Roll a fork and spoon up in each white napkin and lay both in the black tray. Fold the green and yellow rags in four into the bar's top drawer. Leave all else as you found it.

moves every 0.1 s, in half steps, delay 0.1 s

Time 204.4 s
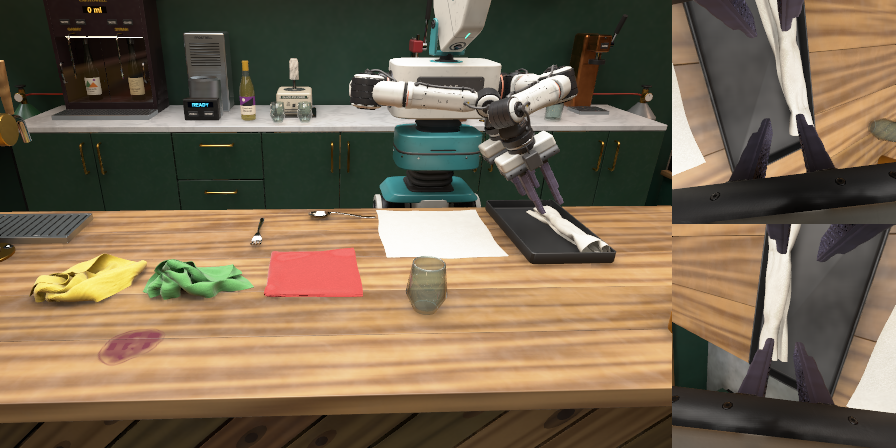C524 R630613561552585503415552492029e522552575 L632612528553585503584447504035e646548582

R435498502489478512500 L501498504494490509500
R435500502489478512500 L501498504494490507500
R435500504490478514500 L501498504494490507500
R435500504490480514500 L500498506496492507500
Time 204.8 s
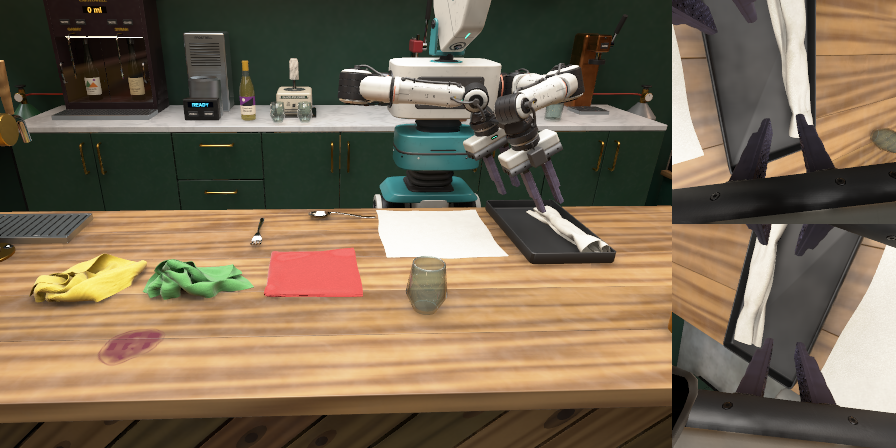C524 R616612561544590503414543474032e514549577 L633612529548588503587452513035e651547582

R435500504491480512500 L500498508496492509500
R435502504491478512500e464486511 L500498508494490509500
R435500504491478512500 L500500508494490507500
R433500503490478514500 L499502510494490507500
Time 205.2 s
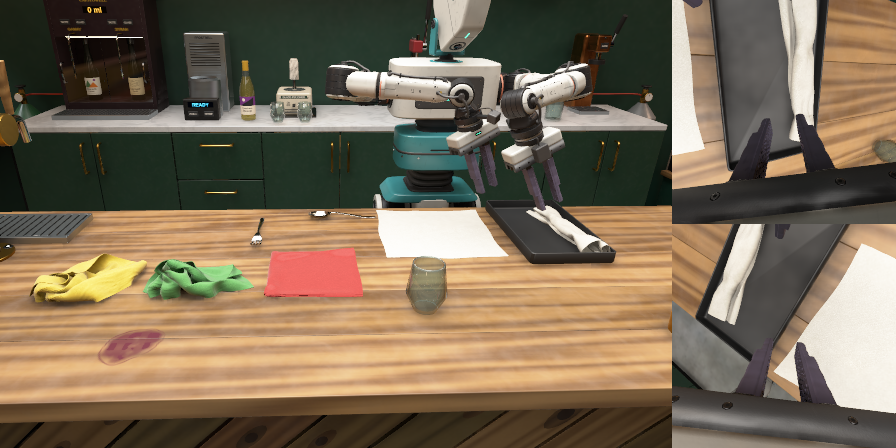C524 R601612562535594502416533457032e506547579 L633611531543590502588458522035e656546583

R433502503493476513500 L498502514494482509500
R434502506496476509500 L498500516494474509500
R434502506496474509500 L497502520492470508500
R433504505496474509500e460498518 L498502524492468508497
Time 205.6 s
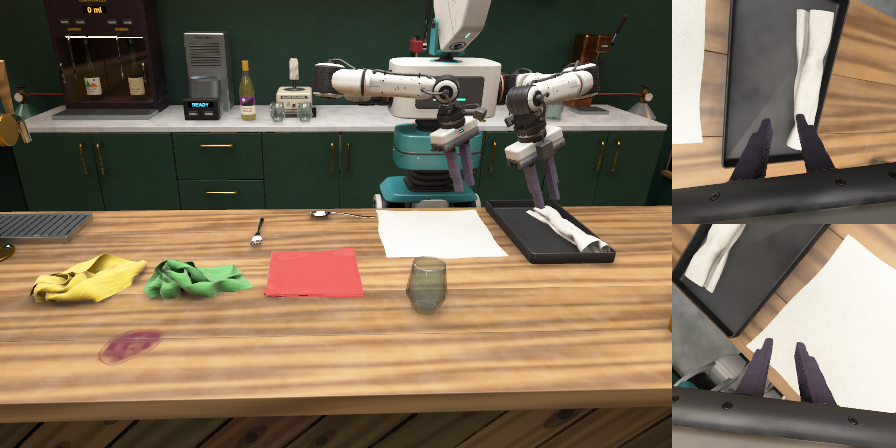C524 R587613563527596503423524440032e497546582 L632612534537593503586465537035e661546583

R432504507496474509500e459496520 L499502529493468511500
R432504507496474509500e461500521 L498502531493470511500
R433504505496472509500e461502521 L496502532492470508500e534494513
R433506505496472509500e463500523 L495502534492470508500
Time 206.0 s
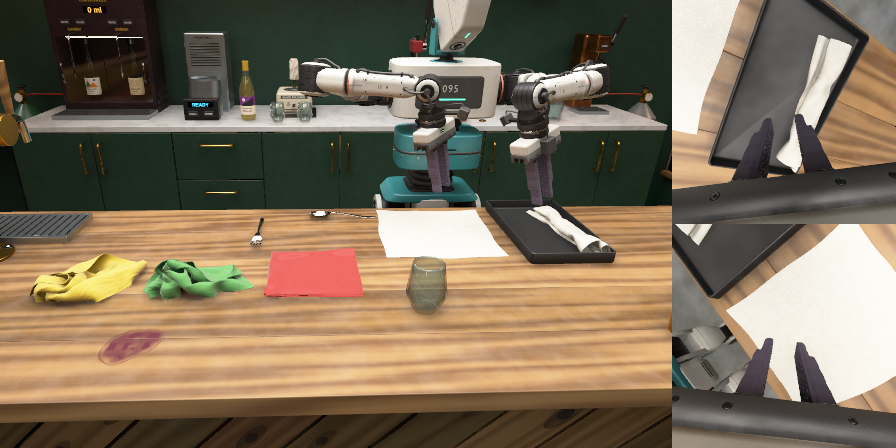C524 R571613564521598504436516425032e488546587 L632612540529596505577474559032e669546585

R432506507496474509500e462500525 L497502536494470509500
R432506507496474509500e462506525 L497502536494468509500
R433506505496474509500 L496502538491468510500
R433506505496474509503 L496504538491470510500
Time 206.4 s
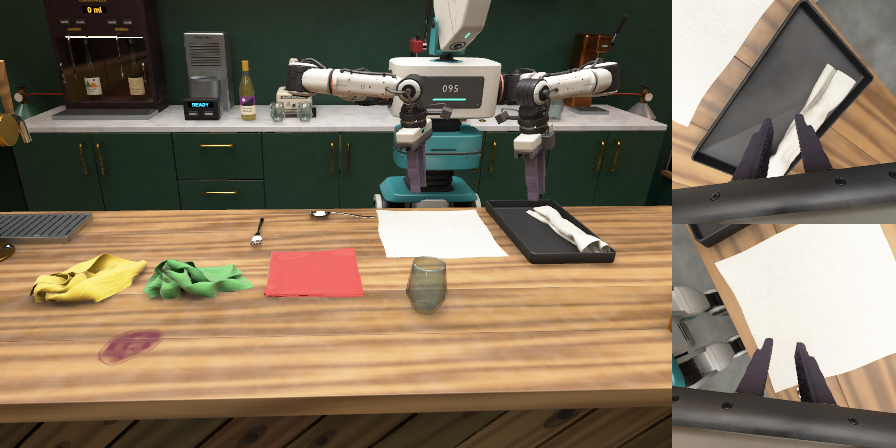C524 R556615565514599503453510412032e479547592 L631613548521598504561483577032e677545588

R433508505496474509500 L497502536494470509500
R433508505496474509500 L495502536494470509500
R433508505496474509500 L495504534494470509500
R434508506496474509500 L496502532494470509497
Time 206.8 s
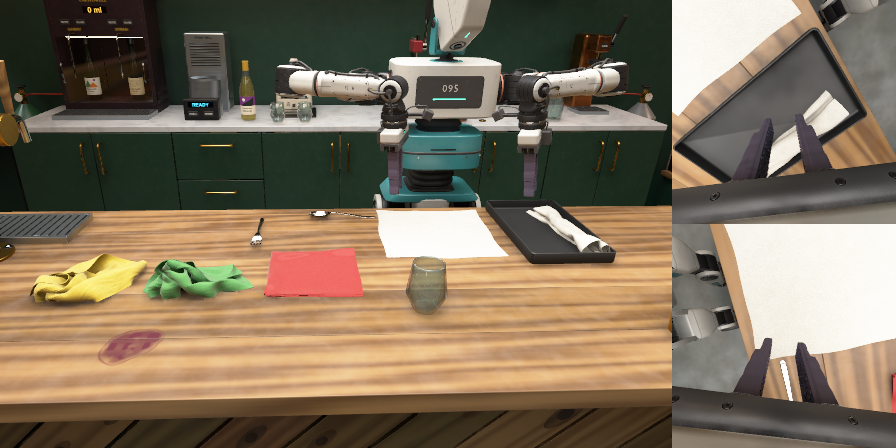C524 R541616566507600502471504404035e471549599 L630613556514599501543493590032e685546592

R437510504496478507500 L496502532496472509500
R439512505499482504500e469506539 L494504531498474508500
R439514505499484502500 L492506531498474506500e515496512
R441514505499484504500 L492506529500476506496
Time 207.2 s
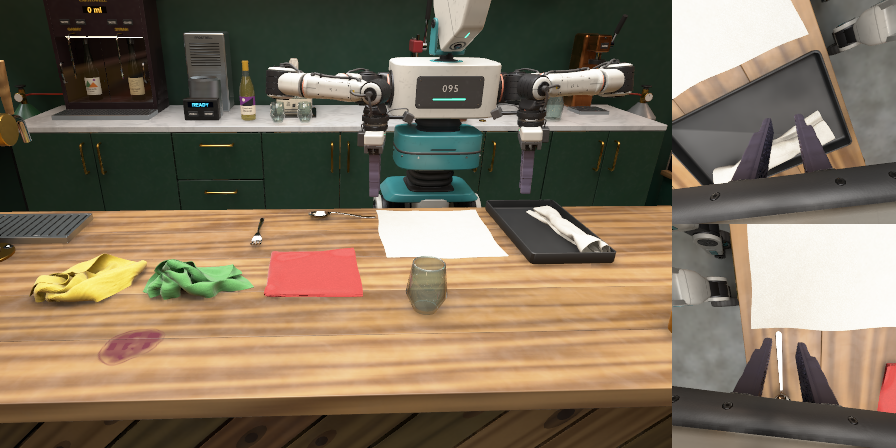C524 R527619568503600500487501401035e463551608 L628614564507600500523498597029e691546596

R441518505499484504500 L492506529500476506500
R441520505501486502500 L490506530500474508500
R441522505501486502500 L487506532498476508500
R443520504499486504500 L490506529498478506500
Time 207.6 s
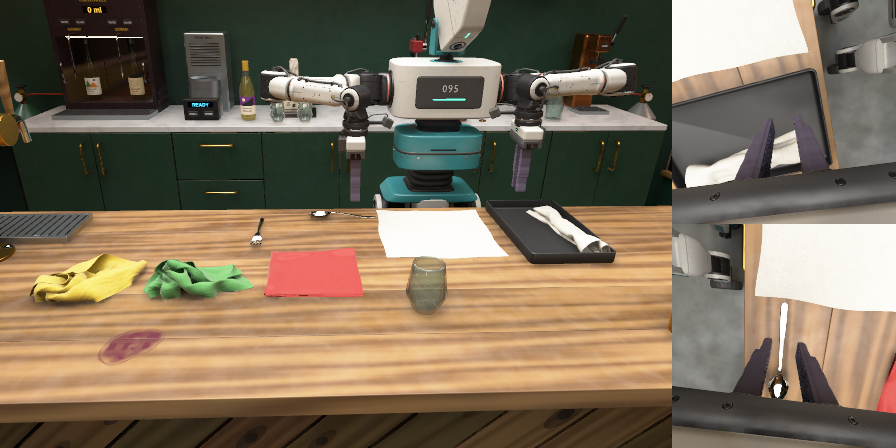C524 R514623569501600501499501400035e457555617 L626615570502600500504500600028e694546599

R466512503 L493504517501486504500
R489504501499496502500
hold
hold
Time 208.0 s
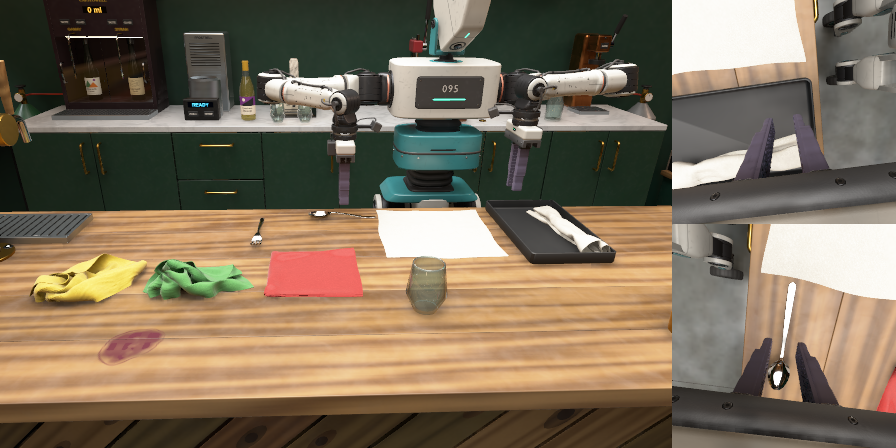C524 R508625569500600500505500400035e455557622 L625616573499600500495500600028e696547600

R500514500500502500497
R498530499
R496534499
R496534499
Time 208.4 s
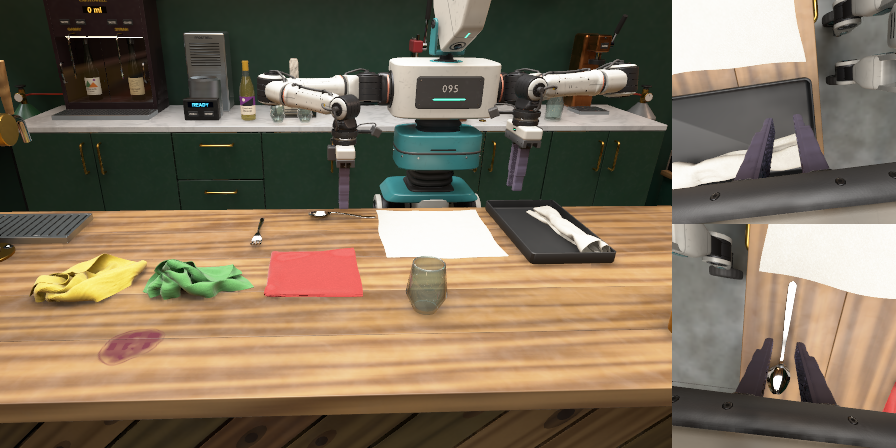C524 R507629569500600500504500400032e455558622 L625616573499600500495500600028e696547600

R498534499
R498532499
R499518498
R500506500
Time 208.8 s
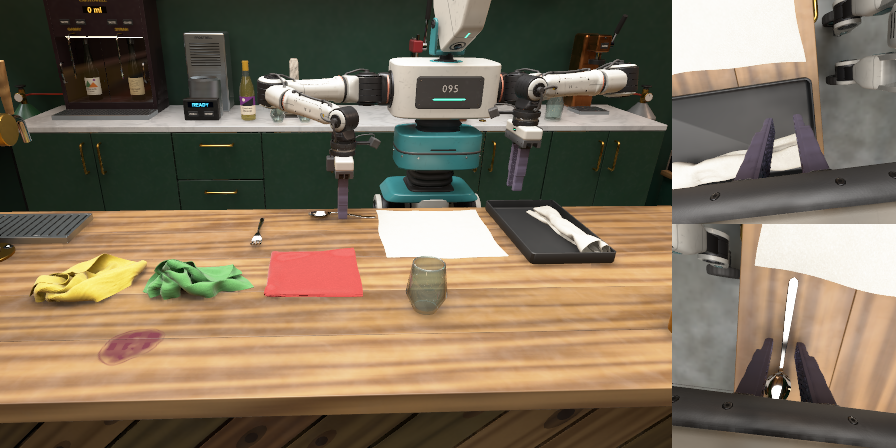C524 R507636569500600500504500400032e455560622 L625616573499600500495500600028e696547600

hold
hold
R500498500501500498468
hold
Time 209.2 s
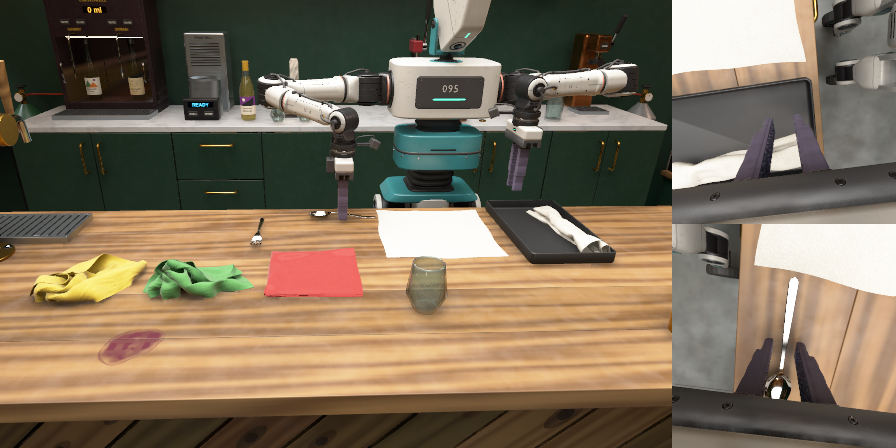C524 R507637569500600500504500400032e455560622 L625616573499600500495500600028e696547600

hold
hold
hold
hold
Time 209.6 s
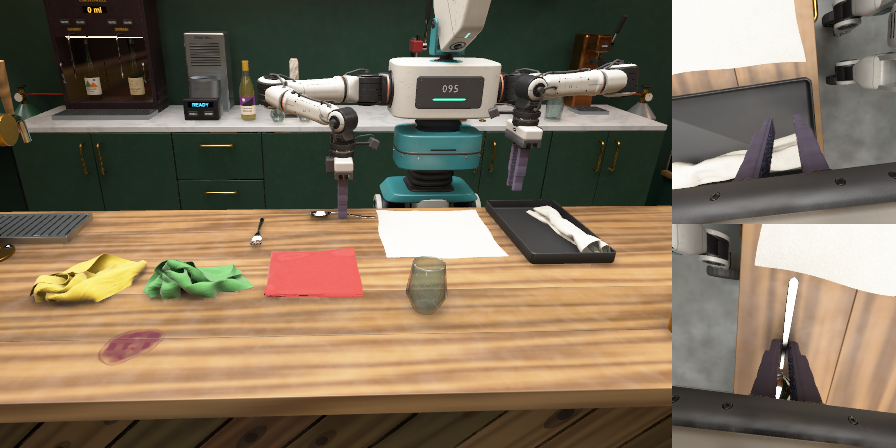C524 R507636569500600500504500400007e454560622 L625616573499600500495500600028e696547600

hold
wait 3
R502478499
R506456500e503484497
R511456499e504484493
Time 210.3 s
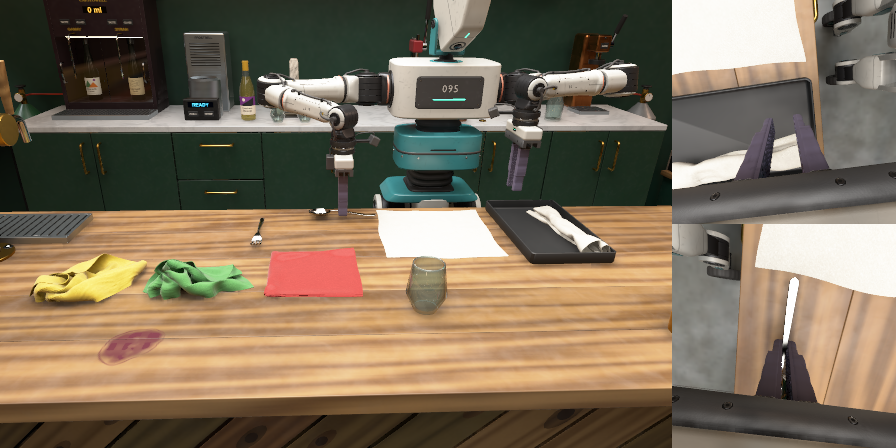C524 R507633569501600500504500400006e454559622 L625616573499600500495500600028e696547600

R516468496e508486486
R524482494
R537492493
R556498490
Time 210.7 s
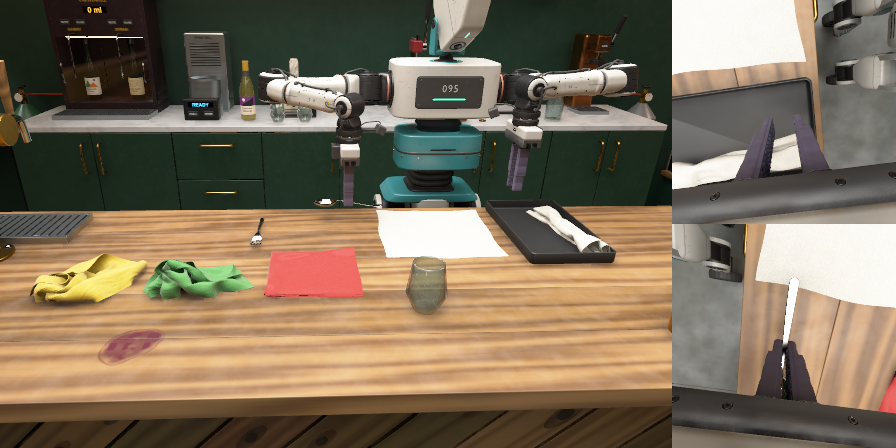C524 R512627568500600500504500400006e456556620 L625616573499600500495500600028e696547600

R574498486
R585498483
R593498483
R598498482e564484428
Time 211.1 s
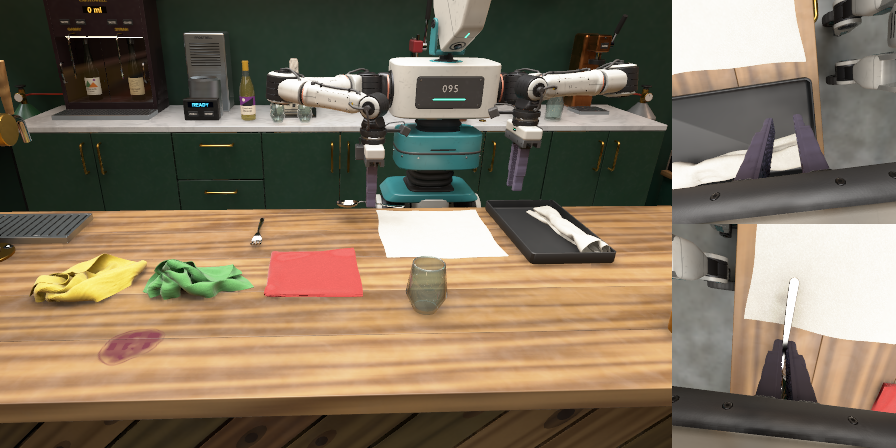C524 R529627565500600500504500400006e464554607 L625616573499600500495500600028e696547600

R600498483e572486430
R595498484e572492438
R588500486e570496448
R576500487e565492459
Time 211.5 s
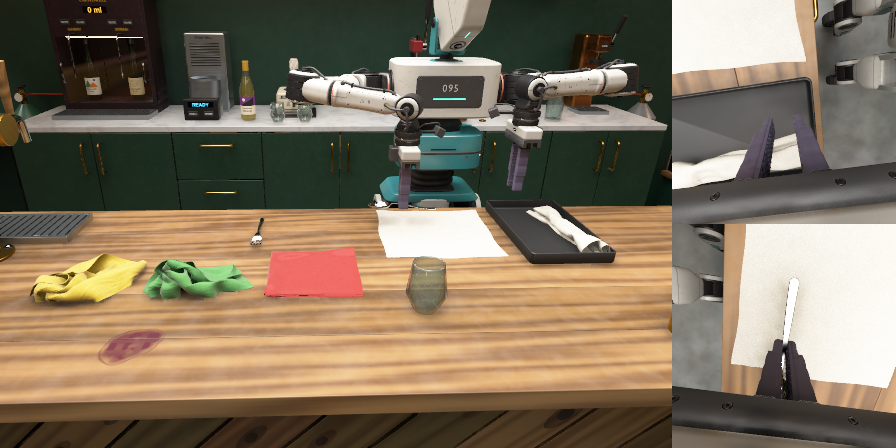C524 R550626561500600501504501400006e479552591 L625616573499600500495500600028e696547600

R565500490e554496469
R552508493
R540520496 L500500500
R530530496
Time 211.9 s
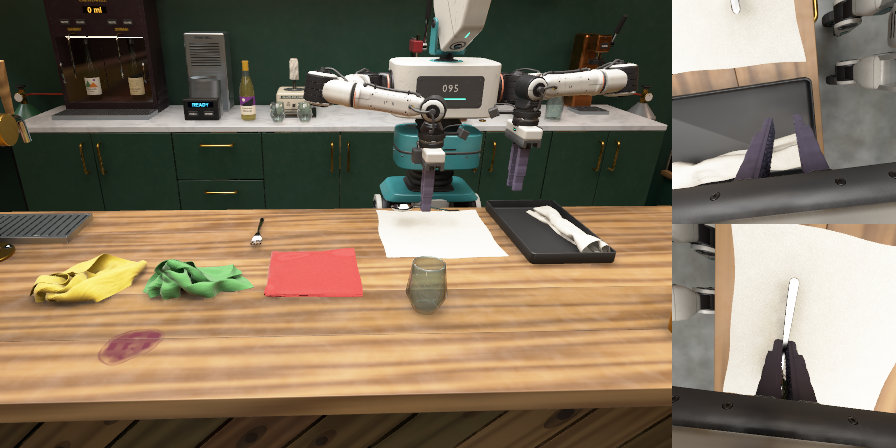C524 R564628559500600501504501400006e492551583 L625616573499600500495500600028e696547600

R521532497
R513526499
R504520499
R500516500
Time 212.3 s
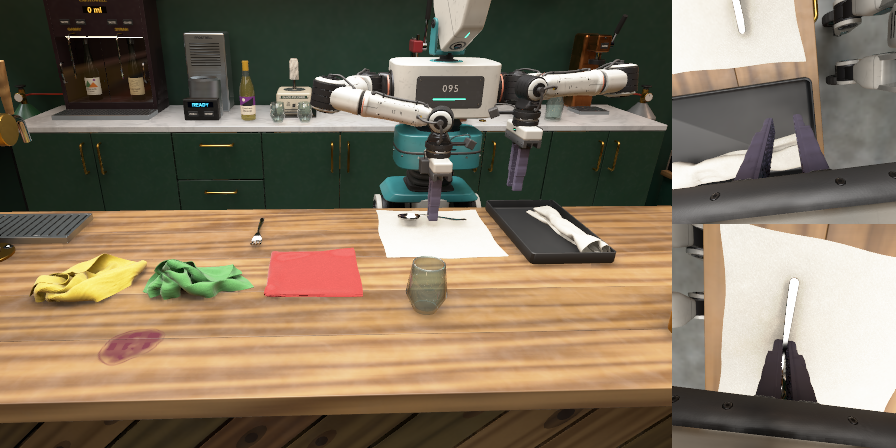C524 R568634559500600500504500400006e497555581 L625616573499600500495500600028e696547600

R498514501
R498508501
R500502500
hold
hold
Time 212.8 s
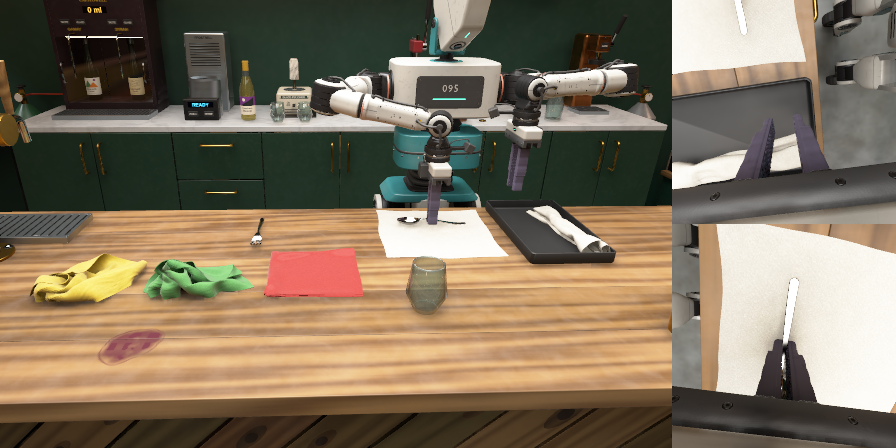C524 R568636559501600500504500400006e497556581 L625616573499600500495500600028e696547600

R500502500500500500520
hold
hold
hold
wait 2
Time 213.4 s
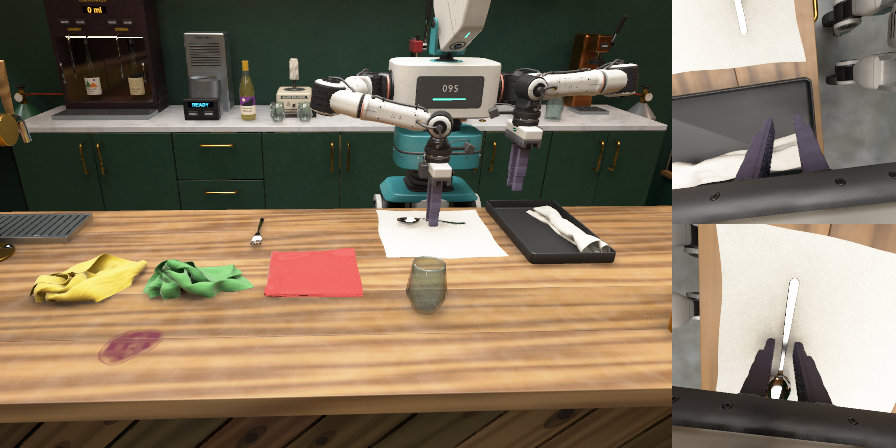C524 R568637559501600500504500400026e497556581 L625616573499600500495500600028e696547600

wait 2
R498474499499498502500
R498448499499494502500
R496448499500492500500
R494462498500492500500e497474505
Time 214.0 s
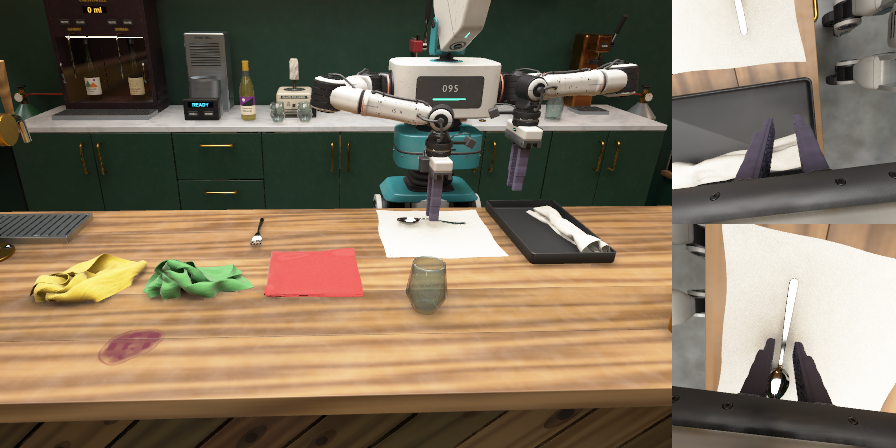C524 R567631559500600500506500400026e496554581 L625616573499600500495500600028e696547600

R488478499501486502500e495482505
R482488497501478502500
R474494497503476503500
R466496497503476503500
